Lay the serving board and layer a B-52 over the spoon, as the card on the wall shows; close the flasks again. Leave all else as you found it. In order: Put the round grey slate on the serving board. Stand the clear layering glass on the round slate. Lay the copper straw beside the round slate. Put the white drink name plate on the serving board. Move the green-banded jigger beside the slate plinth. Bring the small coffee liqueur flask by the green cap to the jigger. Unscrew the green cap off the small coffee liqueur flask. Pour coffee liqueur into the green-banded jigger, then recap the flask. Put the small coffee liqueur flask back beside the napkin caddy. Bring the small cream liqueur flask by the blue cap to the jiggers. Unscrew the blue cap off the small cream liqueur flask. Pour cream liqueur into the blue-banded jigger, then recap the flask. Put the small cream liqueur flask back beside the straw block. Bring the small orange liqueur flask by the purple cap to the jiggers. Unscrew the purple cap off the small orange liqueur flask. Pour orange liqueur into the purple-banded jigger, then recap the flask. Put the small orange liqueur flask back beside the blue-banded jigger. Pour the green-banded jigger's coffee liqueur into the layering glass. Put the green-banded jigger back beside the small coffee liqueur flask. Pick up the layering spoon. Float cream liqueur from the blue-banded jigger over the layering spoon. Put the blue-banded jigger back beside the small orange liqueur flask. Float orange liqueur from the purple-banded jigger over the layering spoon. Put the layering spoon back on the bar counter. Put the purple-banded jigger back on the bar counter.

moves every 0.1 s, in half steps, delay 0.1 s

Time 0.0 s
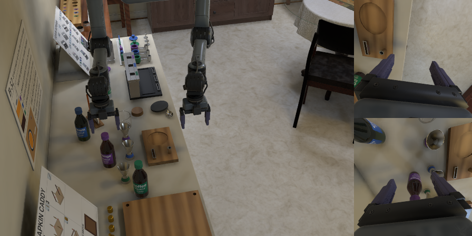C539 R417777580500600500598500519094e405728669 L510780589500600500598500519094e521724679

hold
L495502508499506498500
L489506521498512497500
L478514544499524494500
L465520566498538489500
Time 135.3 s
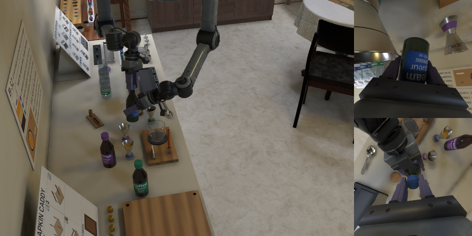C539 R441764637495595469449471419031e403730722 L433791630415553504475468408061e529730687

R499504498
hold
R499504498499508498500
R499504498498530492500
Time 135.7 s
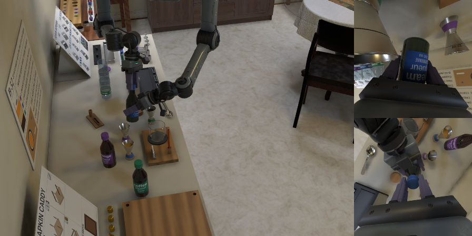C539 R441764637495595469448471420031e403730722 L433791630415553504475468408061e529730687

R499506498496556482500
R497506499495580473500 L500496500500500500500
R497504499495594468500
R499504498493600466500
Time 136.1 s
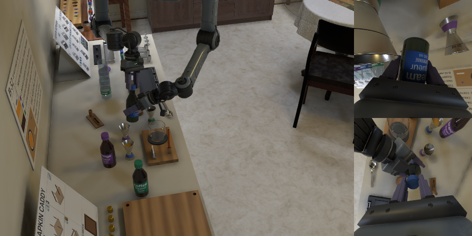C539 R441764637494595469413480455031e397729722 L433791630415553504475468408061e529730687

R502506499493600466500
R500506500493600466500
R500506500493602466500
R502506499495602465500
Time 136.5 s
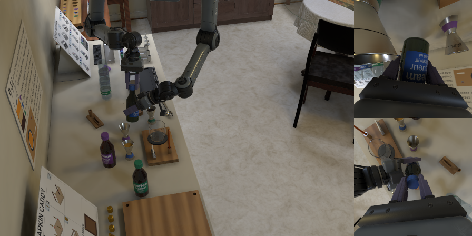C539 R441764637494595468404503528031e389728720 L433791630415553504475468409061e529730687

R502506499494600464500
R502504499492600465500
R502504499492600465500
R502506499492600465500
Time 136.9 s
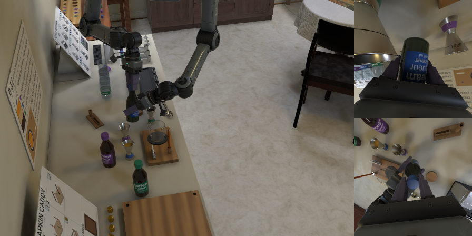C539 R441764637494595469454525585031e384726718 L433791630415553504475468409061e529730687

R502506499492600465500
R502504499492600465500
R502504496492600465500
R502504496492600465500
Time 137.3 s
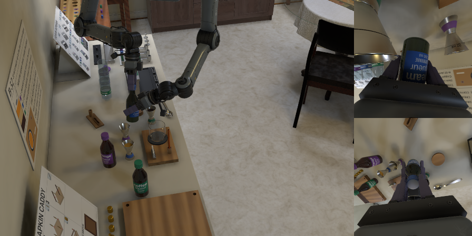C539 R441764637494595469532531589031e379725716 L434791630415553504475468409061e529730687

R501504497492600465500
R501504497492600465500
R501504497491602466500
R502504496491602466500
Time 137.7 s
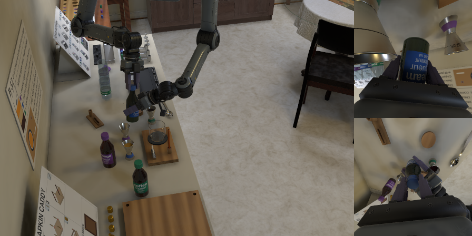C539 R441765637494595470590518539031e376724712 L433791630415553504475468408061e529730687

R500504496491600466500
R501504497491600466500
R500504496491600466500e492494475
R500504496492600467500
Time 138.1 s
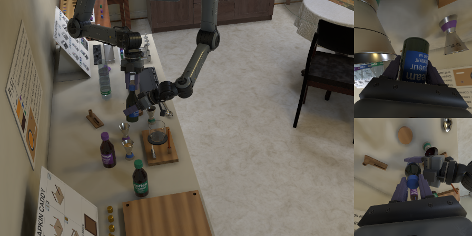C539 R441765637494595469593494464031e374722706 L433791630415552504475468409061e529730687

R500504496492600467500
R501506497491602466500
R499506498491602466500
R498504497493600466500
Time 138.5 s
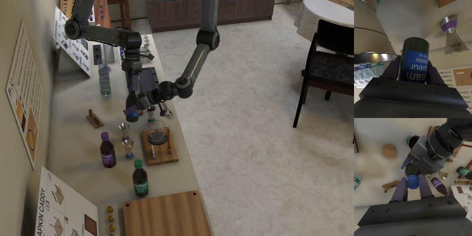C539 R441765637494595469539474412031e373721700 L433791630415553504475468409061e529730687

R498504497493602466500
R501504497492602467500e502492466
R499504498494590471500
R499504498495568477500
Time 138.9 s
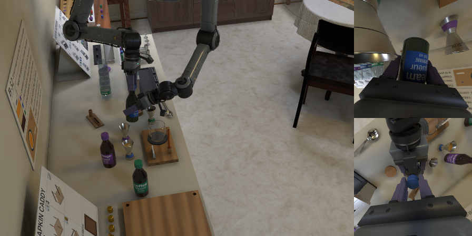C539 R441765636494595469462469413031e373719694 L433791630415553505475468409061e529730686

R499504498495546484500
R499504498496530490500
R499504498498524492500
hold
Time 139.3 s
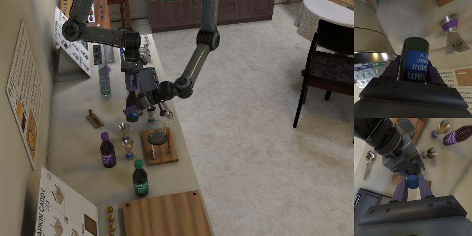C539 R441765636494595469436473429031e373719692 L433791630415553506474468409061e529730686

hold
hold
hold
L500498500503496501528
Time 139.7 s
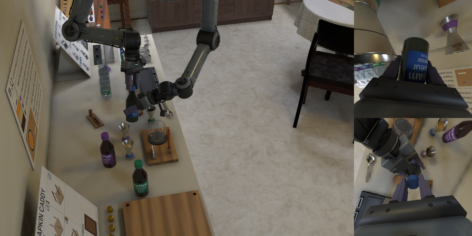C539 R441765636494595469434473430031e373719692 L434791630415553506474468409060e529730686

hold
hold
hold
R501502497
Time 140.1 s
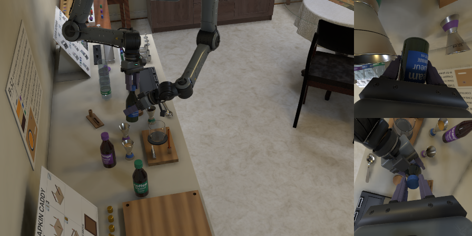C539 R441766636494595469433473431031e373719693 L433790630415552506474468409071e529730686

hold
hold
hold
L500500500
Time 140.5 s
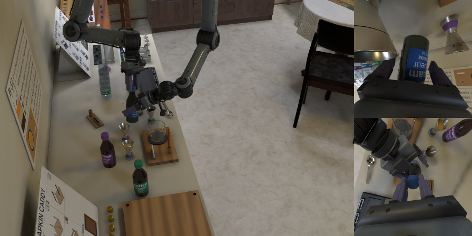C539 R441766636495595469432473431031e374719693 L433790630415553505475469408088e529730687

hold
hold
L513494499
L527484498
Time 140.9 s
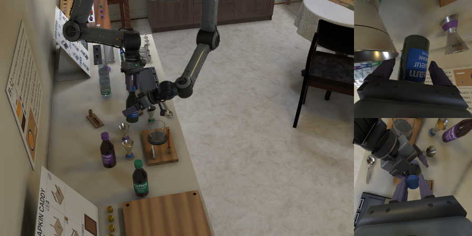C539 R441766636495595469432473431031e374719693 L434790630415553505475469408088e530730687

L549470496e527500517
R497498499 L561462496
R487498494502506499500 L553470498
R471496487502514496500 L534480498
